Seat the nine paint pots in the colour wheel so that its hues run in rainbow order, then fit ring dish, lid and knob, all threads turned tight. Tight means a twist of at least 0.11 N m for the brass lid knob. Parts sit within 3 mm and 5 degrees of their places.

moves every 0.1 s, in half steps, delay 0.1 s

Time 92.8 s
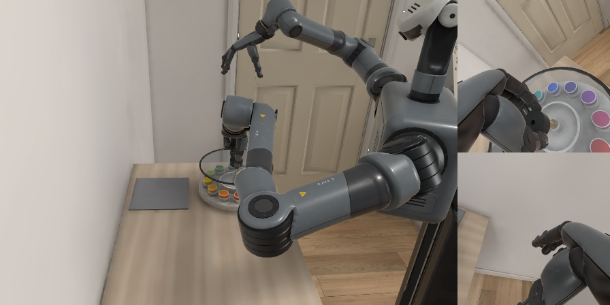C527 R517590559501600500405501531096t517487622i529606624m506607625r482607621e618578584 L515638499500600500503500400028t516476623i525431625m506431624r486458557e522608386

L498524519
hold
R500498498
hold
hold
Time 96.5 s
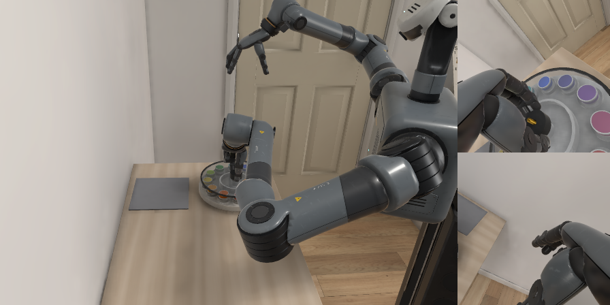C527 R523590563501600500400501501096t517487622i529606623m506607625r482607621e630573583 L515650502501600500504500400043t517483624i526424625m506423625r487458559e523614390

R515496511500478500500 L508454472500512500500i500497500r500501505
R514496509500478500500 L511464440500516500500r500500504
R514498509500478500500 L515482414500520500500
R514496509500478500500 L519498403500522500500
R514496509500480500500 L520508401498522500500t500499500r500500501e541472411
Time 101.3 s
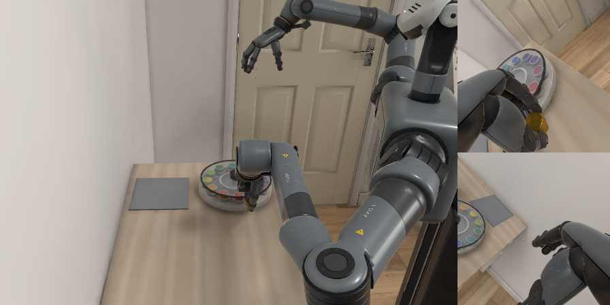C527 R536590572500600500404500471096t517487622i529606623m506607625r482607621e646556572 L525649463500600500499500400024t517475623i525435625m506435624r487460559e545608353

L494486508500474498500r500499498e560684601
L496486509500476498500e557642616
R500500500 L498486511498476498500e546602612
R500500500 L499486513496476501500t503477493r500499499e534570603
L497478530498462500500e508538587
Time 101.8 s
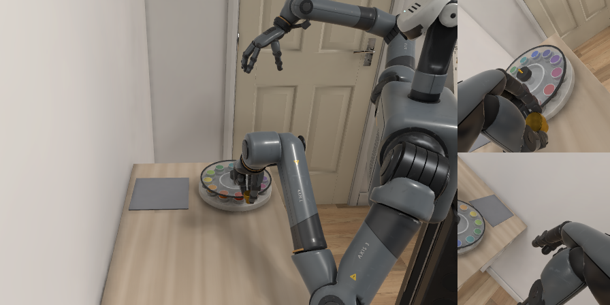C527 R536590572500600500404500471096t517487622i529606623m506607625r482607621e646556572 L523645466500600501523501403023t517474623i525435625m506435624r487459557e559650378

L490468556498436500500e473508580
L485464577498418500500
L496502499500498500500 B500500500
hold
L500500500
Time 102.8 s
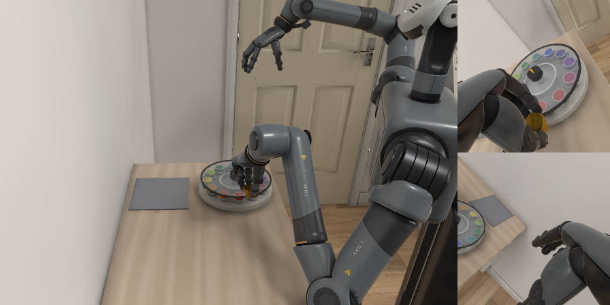C527 R536590572500600500404500471096t517487622i529606623m506607625r482607621e646557573 L523642469500600500537500407023t517474623i525435625m506435624r486458556e560655388

R498456500e500456500 L498458500e500456500
R502454500e498458500 L502454500e498456500
R502458500e500460500 L502458500e500458500
R500472500e502462500 L500470500e504466499
R500488498 Le504482499
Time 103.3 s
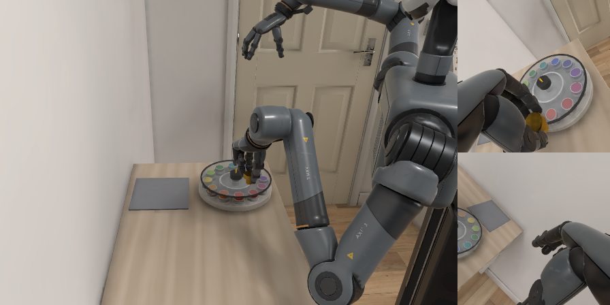C527 R536578572500600500404500471096t517487622i529606623m506607625r482607621e646546573 L522631469500600500536500407023t517474623i525435625m506435624r486458556e560645388

hold
R500500500
hold
hold
L498498517
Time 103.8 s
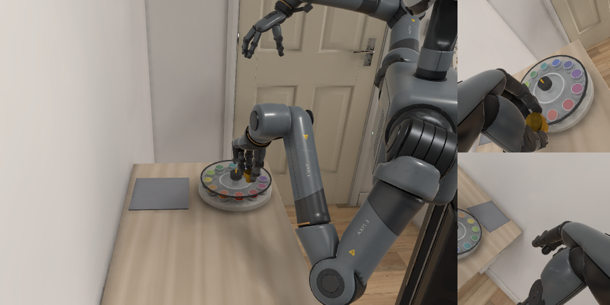C527 R536578572500600500404500471096t517487622i529606623m506607625r482607621e646544572 L522631469500600500536500407023t517474623i525435625m506435624r486458556e561643388

L494498536
L486500556
L482502574
L483504578
L487506567
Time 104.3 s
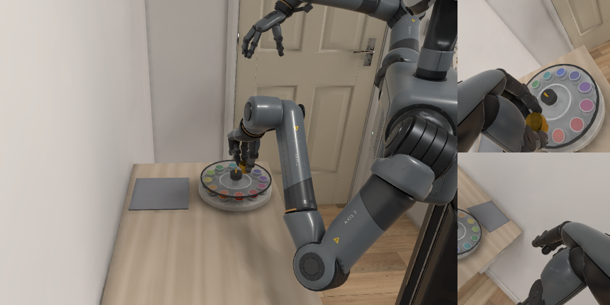C527 R536578572500600500404500471096t517487622i529606623m506607625r482607621e646544572 L519631482500600500536500407023t517474623i525435625m506435624r486458556e554641395

L492504539
L497500513
hold
hold
hold
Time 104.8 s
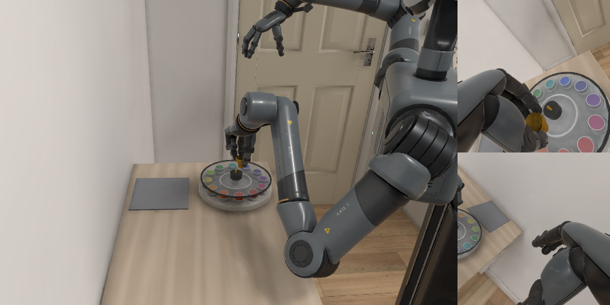C527 R536578572500600500404500471096t517487622i529606623m506607625r482607621e646544572 L517632489500600500537500407023t517474623i525435625m506435624r486458556e550639402

L500500500500502500500
Le489490486
Le466470461
Le450452444
L500498500e447440440
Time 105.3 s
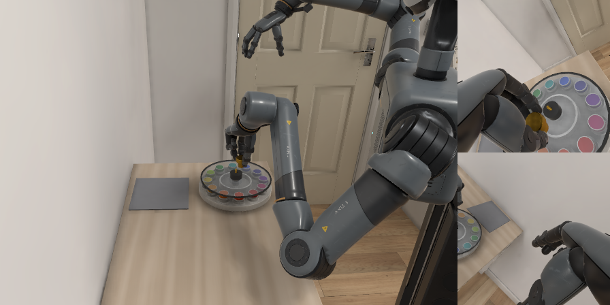C527 R536578572500600500404500471096t517487622i529606623m506607625r482607621e646544572 L518632489500600500536500407023t517474623i525435625m506435624r486458556e547636398

L500496500502500500500e453434445
Le455428449
L500498500e459424454
Le462420461
Le468418466
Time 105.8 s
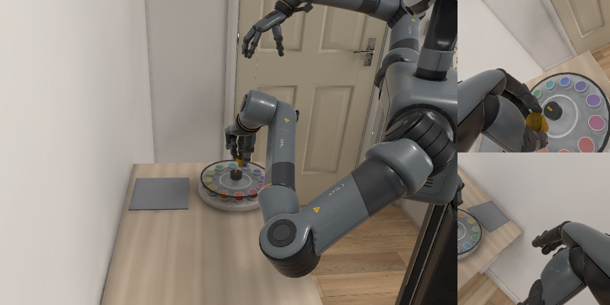C527 R536578572500600500404500471096t517487622i529606623m506607625r482607621e646544572 L518632489501600500536500407023t517474623i525435625m506435624r486458556e534618383

Le473424473
hold
hold
hold
L498500511500480502500
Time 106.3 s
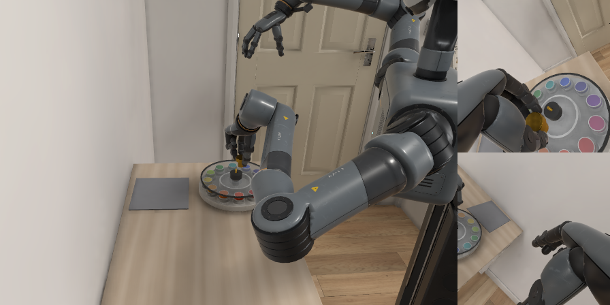C527 R536578572500600500404500471096t517487622i529606623m506607625r482607621e646544572 L518632489501600500536500407023t517474623i525435625m506435624r486458556e528603378

L496502519500456502500
L498506525500444500500e489518550
L496508528500438500500
L496508528500436500500
L498508527500436500500
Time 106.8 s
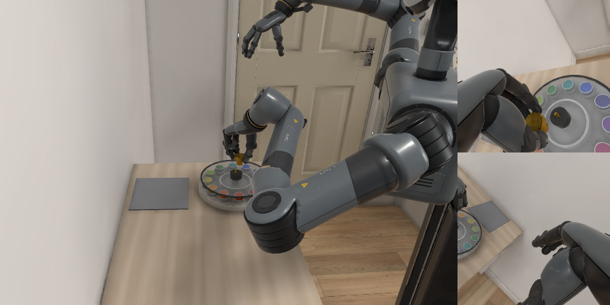C527 R536578572500600500404500471096t517487622i529606623m506607625r482607621e646544572 L516633495501600501573500432023t517474623i525435625m506435624r486458556e526608388

L498510525500436500500
L498512525498436500500
L499516523498436500500e504512581
L499518521500438500500
L499520513500448500500
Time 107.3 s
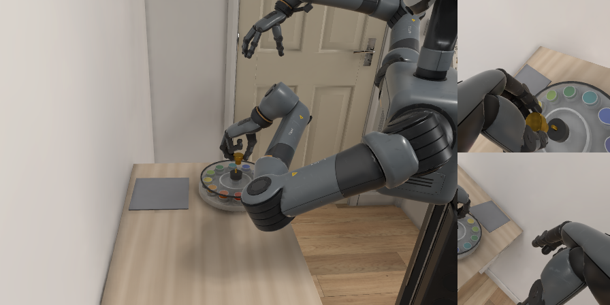C527 R536578572500600500404500471096t517487622i529606623m506607625r482607621e646544572 L515637501501600501599500486023t517474623i525435625m506435624r486458556e526613409

L502518508498460500500e497486540
L500510502498478500500e486472518
Le491484504
hold
hold
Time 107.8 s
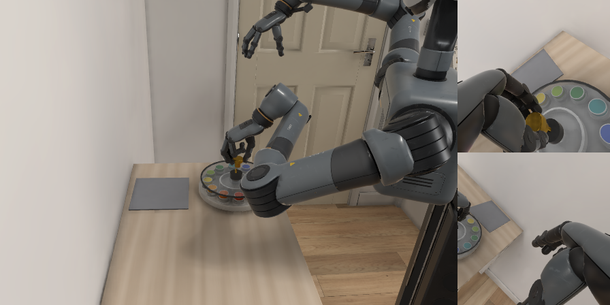C527 R536578572500600500404500471096t517487622i529606623m506607625r482607621e646544572 L515640503500600500599500511023t517474623i525435625m506435624r486458556e526611418

hold
hold
L497504503498500500500e497492503
L494508501496500501500e493484504
L496508501496500501500e492482502
L498508500e492484500
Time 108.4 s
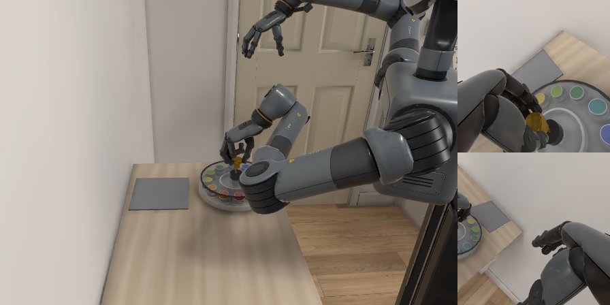C527 R536578572500600500404500471096t517487622i529606623m506607625r482607621e646544572 L514641503500600498599500511023t517474623i525435625m506435624r486458556e525610419

L500506500e493486497
L500506500e493486497
L500504500e493486497
L500504500e493486497
hold
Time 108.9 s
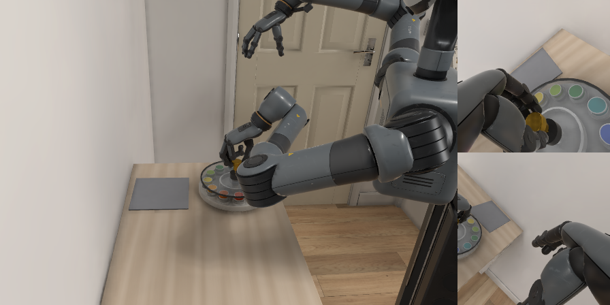C527 R536578572500600500404500471096t517487622i529606623m506607625r482607621e646544572 L514643503500600498599500511023t517474623i525435625m506435624r486458556e523606418

hold
hold
hold
L500504500e498494498
L500508500e494486499
L500508500e494486499
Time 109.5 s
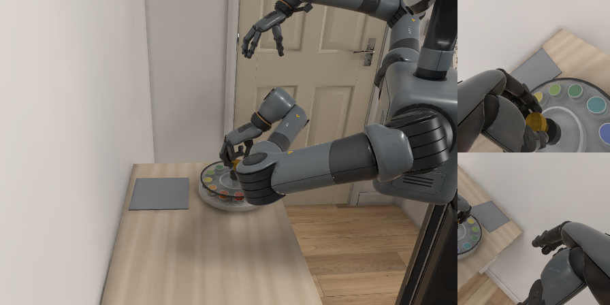C527 R536578572500600500404500471096t517487622i529606623m506607625r482607621e646544572 L514644503500600498599500511023t517474623i525435625m506435624r486458556e522603418

L500506500500508500500e492484492
L500502500500546500500e486474458
L500500500500588500500t504476493
L500500500500608500500e492476403
L500502500500610500500
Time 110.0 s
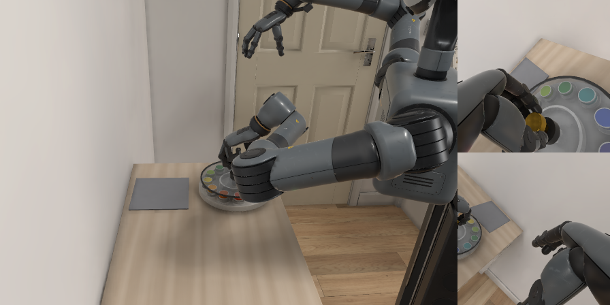C527 R536578572500600500404500471096t517487622i529606623m506607625r482607621e646544572 L514645503499600497597500478023t516475623i525435625m506435625r486458556e520598409

L498502500500610500500
L498502498500610500500
L498502498500602500500e498446457
L496504499500594500500
L496504499500588500500
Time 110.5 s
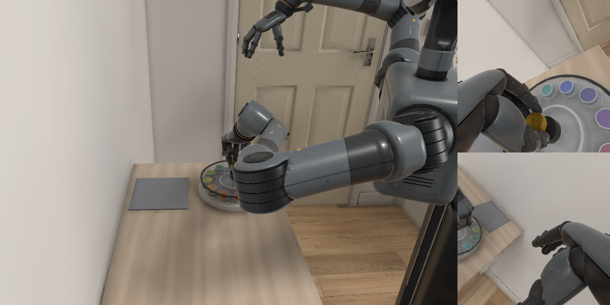C527 R536578572500600500404500471096t517487622i529606623m506607625r482607621e646544572 L515645503498600498533499406023t518475623i525435625m506435624r486458556e519588391

L494504499500582500500t502476493m500509497
L491504498500582500500
L492506500500584500500
L494506499500588498500
L494506499498596498500
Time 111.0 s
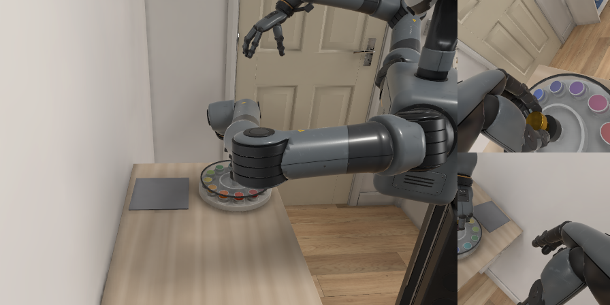C527 R537577572500600500404500471096t517487622i529606623m506607625r482607621e646544572 L515644503498600502449500414023t519474624i525434625m506435625r486458556e517583399

L494508501498604498500e499520595
L496508501498608500500e504512608
L496508501498610500500t500478493i499515496e513502610
L498508500498610500500e520498612
L498508500496612501500e528496606
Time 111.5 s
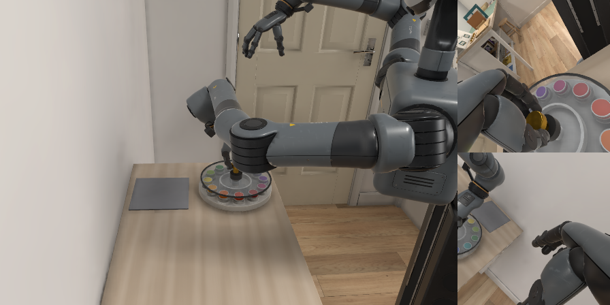C527 R536577572500600500404500471096t517487622i529606623m506607625r482607621e646544572 L514644503500600503400501495023t519473623i525433625m506435625r486458556e519585426

L498508500496612501500e532482597
L498506502498612500500e532454587
L498506502498590500500e526444562
L498506502498548502500
hold
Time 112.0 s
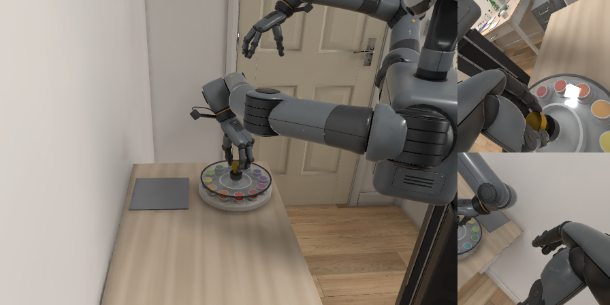C527 R536578572500600500404500471096t517487622i529606623m506607625r482607621e646544572 L514644503503600502432501573023t518473623i525433625m506434625r486458556e525577443

hold
hold
hold
Le499516494
L500506500t500478493i499515495m500511496e496530493
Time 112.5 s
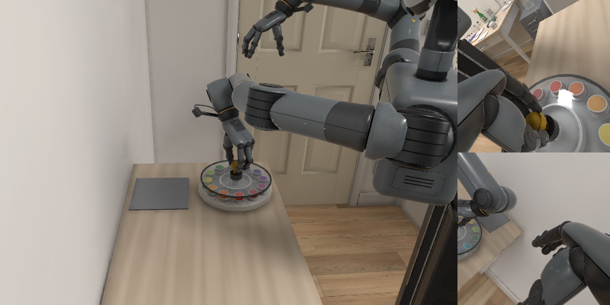C527 R536577572500600500404500471096t517487622i529606623m506607625r482607621e646544572 L514644503502600501437500578023t518473623i525433625m506434625r486458556e526577444

Lt500487497i499509498m500507498e498530492
Lt500498500i500501500m500501500
L500504502t501500500i500499500m500499500
L500502502t501501500i500498500m500498500
Lt501501500i500498500m500498500
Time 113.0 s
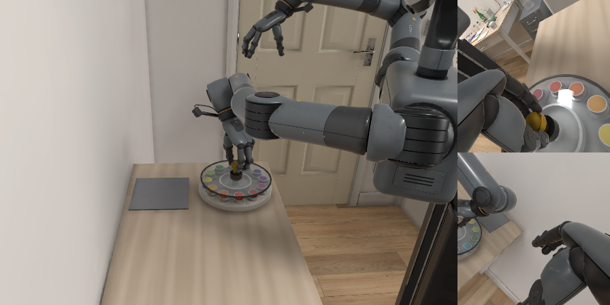C527 R536577572500600500404500471096t517487622i529606623m506607625r482607621e646543572 L514644503502600502437500578026t517475624i525432625m506433625r486458556e525580443

Lt500502500i500498500m500498500
L500502500500482500500t500506500i501493500m500493500r500501503
L500502498500440500500t499505500i501494499m500493499r500502506
L500502498500406500500i500497499m500496499r500502506e476506450
L500502498502392498500r500501506
